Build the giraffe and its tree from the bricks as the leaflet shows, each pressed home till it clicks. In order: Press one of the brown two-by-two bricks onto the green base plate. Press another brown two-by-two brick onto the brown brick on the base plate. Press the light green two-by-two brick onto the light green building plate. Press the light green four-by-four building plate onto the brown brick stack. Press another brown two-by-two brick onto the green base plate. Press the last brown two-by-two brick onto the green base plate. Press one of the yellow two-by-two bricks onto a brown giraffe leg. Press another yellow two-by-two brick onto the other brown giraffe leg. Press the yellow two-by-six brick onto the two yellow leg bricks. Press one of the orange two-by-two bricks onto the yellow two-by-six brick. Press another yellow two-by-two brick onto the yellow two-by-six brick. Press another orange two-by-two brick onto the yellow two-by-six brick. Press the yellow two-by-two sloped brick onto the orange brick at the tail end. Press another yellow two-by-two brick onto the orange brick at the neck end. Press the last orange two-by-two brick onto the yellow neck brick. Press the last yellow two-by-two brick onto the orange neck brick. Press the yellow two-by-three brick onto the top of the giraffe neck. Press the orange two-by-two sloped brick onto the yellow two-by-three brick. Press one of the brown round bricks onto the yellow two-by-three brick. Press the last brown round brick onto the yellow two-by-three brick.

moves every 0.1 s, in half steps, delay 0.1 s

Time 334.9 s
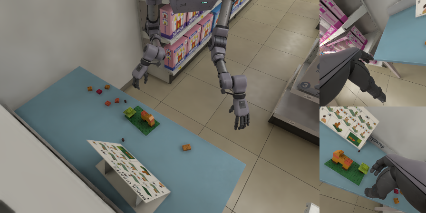C551 R462727484498600498430497429049t515515624i523579625m505578625r489540566l473538560e480689587 L598737420500600500486500599096t515512623i526395624m505394625r484394622l460398603e581682526

B451493500
B461494500
B473496500
B486498500
hold
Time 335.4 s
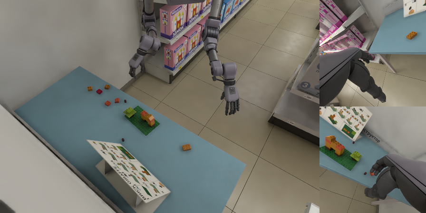C551 R456727505498600498430497429049t515515624i523579625m505578625r489540566l473538560e475689605 L592737440500600500486500599096t515512623i526395624m505394625r484394622l460398603e575682543

hold
hold
hold
hold
R482506502500502500500t500498500i500502500m500502500
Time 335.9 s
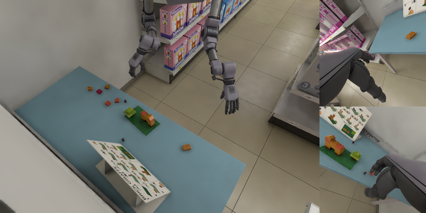C551 R456727504498600498430497429049t515515624i523579625m505578625r489540566l473538560e475689605 L592737440500600500486500599096t515512623i526395624m505394625r484394622l460398603e576682543

R458514505500506500500
R427526509500510500500m500502500
R405534510500512500500
R391538512500514500500
R383540513500516500500
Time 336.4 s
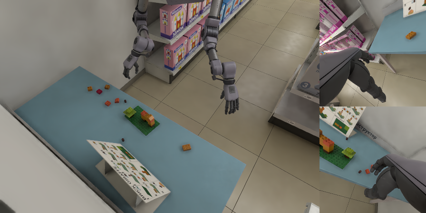C551 R441733506498600498425497434052t515514624i524580625m505580625r489540566l473538560e446681605 L592737440500600500486500599096t515512623i526395624m505394625r484394622l460398603e575682543

R381542515500516500500
R383542515500516500500
R383542513500516500500
R383542513500516502500
R381542513500516502500
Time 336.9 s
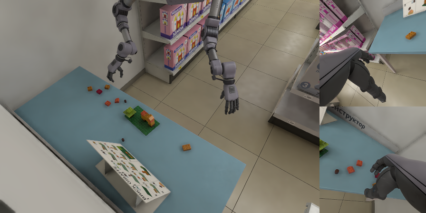C551 R410744510498600498416498445052t515514624i524580625m505581625r489540566l473538560e421664599 L592737440500600500486500599096t515512623i526395624m505394625r484394622l460398603e576682543

R385540515500516500500
R387540514500516500500
R381542513500516502500
R383542513500516502500
R387542512498516502500
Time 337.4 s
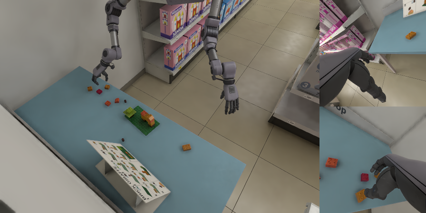C551 R380755513498600499409498458052t515514624i524580625m505581625r489540566l473538560e416663591 L592737440500600500486500599096t515512623i526395624m505394625r484394622l460398603e575682543

R397538513498514500500
R409536512500512500500
R438530508500508502500
R462526505500506502500
R486518502
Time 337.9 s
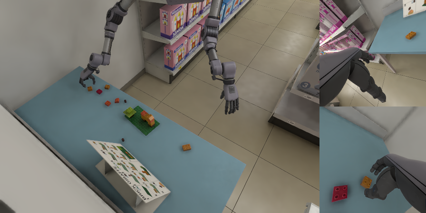C551 R357764516498600498405497468052t515514624i524580625m505581625r489540566l473538560e420670580 L592737440500600500486500599096t515512623i526395624m505394625r484394622l460398603e575682543

hold
hold
hold
hold
hold
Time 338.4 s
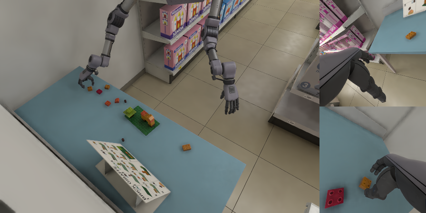C551 R356765516497600499405497468052t515513624i524580625m505581625r489540566l473538560e421671579 L592737440500600500486500599096t515512623i526395624m505394625r484394622l460398603e575682543

hold
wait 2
R500516500t500504500i500497500m500496500
R500530498t500507500i499493500m500493500
R502540498t500510500i499490500m500490500
R502536498t500511500i499489500m500489500
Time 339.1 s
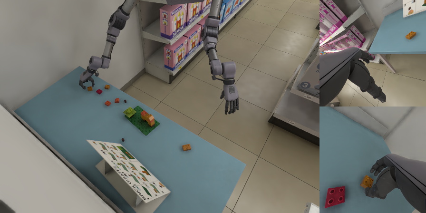C551 R356770516498600499405497468040t515520624i523574625m505574625r489540566l473538560e425675574 L592737440500600500486500599096t515512623i526395624m505394625r484394622l460398603e575682543

R502524500t500510500i499489500m500489500
Rt500507500i500495500m500495500
Rt501505499i500497499m500496498
Rt503523492i499490496m500490495r500500498l500500498
Rt505537484i499482493m500482491r500500497
